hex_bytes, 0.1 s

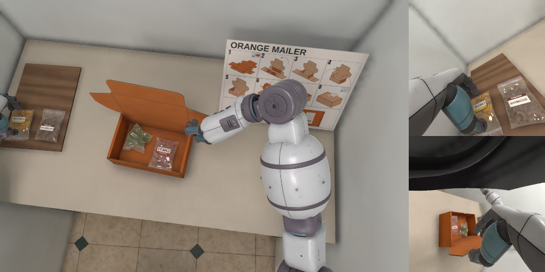R 9 757 285, -29 84 46, -86 -1 -52, 43, tips 21 26 153, 30 90 155, 5 89 155. L -657 951 371, -7 100 5, 12 5 -99, 68, tips 21 -14 153, 30 -102 155, 5 -102 154. Base. Camera 1895, 0 95 31, 100 0 0

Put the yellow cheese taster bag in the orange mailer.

800800800800800800A3B8008008008008008008008008008138118678008008008138007F380080080D80080081A800800800800
